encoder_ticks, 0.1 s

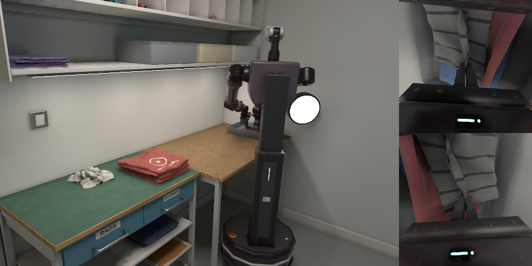R joints 68 -6 -109 35 -52 -28 71, 643 -51 856, 44 -23 -87, 76 -41 50, 5. L joints 37 4 -28 46 -28 -43 -67, 679 57 860, 44 -25 -86, -76 41 -50, 3. Torso joints 864. Base. Camera -1875 368 1517, 96 4 -28, 5 -100 3
2819,1982,803,2447,1455,1729,2851,5,2472,2088,1733,2574,1726,1559,1290,3,864,0,0,2048

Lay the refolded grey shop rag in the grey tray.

2826,1995,805,2471,1441,1718,2865,18,2467,2096,1736,2592,1718,1546,1295,18,864,0,0,2048
